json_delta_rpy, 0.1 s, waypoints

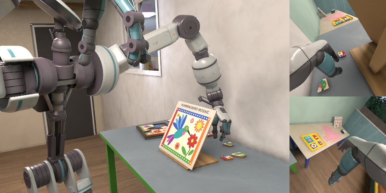R 648 -243 545, 0 0 -100, 100 0 0, 119, tips 21 -14 152, 30 130 154, 6 130 155. L 416 678 86, -11 -22 -97, -92 40 1, 13, tips 21 -34 153, 23 -81 154, 9 -54 93. Base. Camera 969 -515 538, -66 73 -16, 75 66 -6

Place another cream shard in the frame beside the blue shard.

{"right": {"position": {"x": 0.0, "y": -0.4, "z": 0.7}, "rotation": {"roll": -0.1, "pitch": 0.0, "yaw": 0.0}, "thumb": {"thumb_x": 0.0, "thumb_y": 0.1, "thumb_z": 0.0}, "index": {"index_x": 0.0, "index_y": -0.1, "index_z": 0.0}, "middle": {"middle_x": 0.0, "middle_y": -0.1, "middle_z": 0.0}}, "left": {"position": {"x": 66.3, "y": -61.3, "z": -14.4}, "rotation": {"roll": -0.1, "pitch": -0.2, "yaw": -0.7}, "thumb": {"thumb_x": 0.0, "thumb_y": 0.2, "thumb_z": 0.0}, "index": {"index_x": -0.2, "index_y": -0.3, "index_z": 0.0}}, "base": {"forward": 0.4, "left": 0.2, "turn_left": 0.0}}
